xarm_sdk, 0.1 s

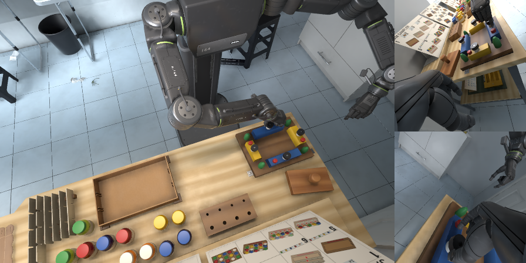R 387 156 40, 1 0 -100, 10 99 0, 26, tips 7 10 105, 12 61 106, 5 37 62, -8 33 55, -18 33 49. L 474 464 77, 0 0 -100, -51 86 0, 26, tips 13 -12 105, 13 -65 105, 5 -37 62, -8 -33 55, -18 -33 50. Base. Camera 695 -289 845, -42 14 -90, 33 94 -1
right.set_servo_cartesian([386.8, 156.1, 40.0, -179.9, 0.3, 174.2])
right.set_gripper_position(272)
right.move_thumb(7.0, 10.4, 104.6)
right.move_index(12.4, 60.9, 105.7)
right.move_middle(4.9, 36.7, 61.8)
right.move_ring(-8.3, 33.3, 54.9)
right.move_little(-18.2, 33.1, 49.4)
left.set_servo_cartesian([473.7, 463.7, 76.7, 179.8, 0.0, -149.4])
left.set_gripper_position(273)
left.move_thumb(12.8, -12.5, 104.6)
left.move_index(13.0, -65.4, 104.9)
left.move_middle(5.4, -36.5, 62.1)
left.move_ring(-8.1, -33.4, 55.4)
left.move_little(-17.7, -32.7, 49.8)
base.move(0.0, 0.0, 0.0)

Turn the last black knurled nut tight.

right.set_servo_cartesian([369.9, 143.9, 40.3, -179.9, 0.2, 174.2])
right.set_gripper_position(178)
right.move_thumb(16.0, 19.4, 104.6)
right.move_index(12.3, 60.2, 105.7)
right.move_middle(4.7, 37.0, 61.4)
right.move_ring(-8.3, 33.3, 54.7)
right.move_little(-17.9, 33.1, 49.2)
left.set_servo_cartesian([472.9, 466.5, 75.3, 180.0, -0.1, -149.4])
left.move_thumb(12.9, -11.7, 104.6)
left.move_middle(5.4, -36.6, 62.2)
left.move_ring(-8.1, -33.5, 55.5)
left.move_little(-17.9, -33.2, 49.4)
